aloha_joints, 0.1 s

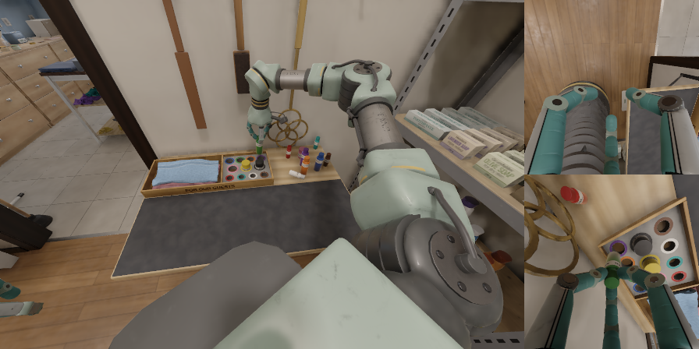R joints 106 49 -112 79 -113 93 89, 590 -393 135, 14 -8 -99, -3 100 -8, 17, tips 0 -15 147, 15 9 147, -15 8 146. L joints 126 64 -125 134 -116 89 41, 390 301 145, 18 1 -98, 98 1 18, 48, tips 0 32 147, 27 -16 147, -28 -16 147. Torso joints 269. Base. Head -36 46. Camera 91 -47 546, 56 -41 -72, -58 -81 0
[2.202, 1.113, -2.177, 2.339, -2.025, 1.548, 0.721, 0.34, 0.000, 0.032, 0.147, 0.027, -0.016, 0.147, -0.028, -0.016, 0.147, 1.859, 0.857, -1.952, 1.377, -1.977, 1.625, 1.546, 0.12, 0.000, -0.015, 0.147, 0.015, 0.009, 0.147, -0.015, 0.008, 0.146, 0.269, 0.000, 0.000, 0.000, -0.621, 0.800]

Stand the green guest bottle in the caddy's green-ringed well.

[2.203, 1.113, -2.177, 2.339, -2.025, 1.548, 0.721, 0.34, 0.000, 0.032, 0.147, 0.027, -0.016, 0.147, -0.027, -0.016, 0.147, 1.840, 0.784, -1.935, 1.347, -1.973, 1.628, 1.590, 0.01, 0.000, -0.007, 0.143, 0.004, 0.001, 0.141, -0.005, 0.002, 0.141, 0.269, 0.000, 0.000, 0.001, -0.621, 0.800]
